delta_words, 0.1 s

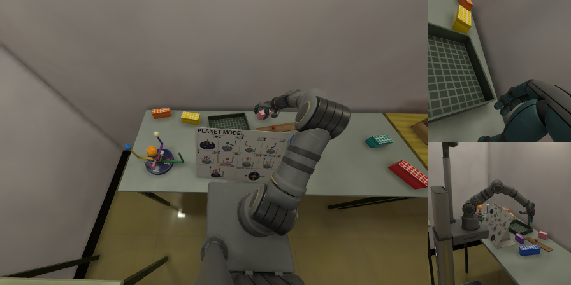R 262 617 554, 0 100 0, -62 0 78, 43, tips 13 12 104, 18 67 105, 3 67 105. Base. Camera 752, 0 86 52, 100 0 0

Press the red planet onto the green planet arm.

R right 62 down 26 cw 2 open 1t500500500i500501500m500500500 B500500500
